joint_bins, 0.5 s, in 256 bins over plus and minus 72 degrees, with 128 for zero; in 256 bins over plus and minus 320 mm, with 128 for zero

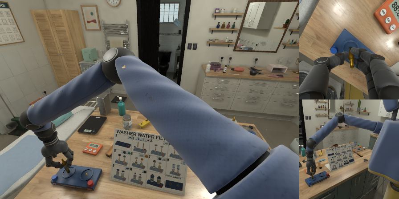R joints 103 -16 -124 77 -55 20 -97, 715 322 107, 0 1 -100, 21 -98 -1, 2, tips 0 -12 176, 15 13 177, -15 11 177. Torso joints 826. Base. Camera 146 -23 806, 83 -22 -51, -25 -97 0

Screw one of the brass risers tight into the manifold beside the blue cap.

116 134 146 123 107 113 218 0 128 128 128 128 128 128 128 128 128 128 128 128 128
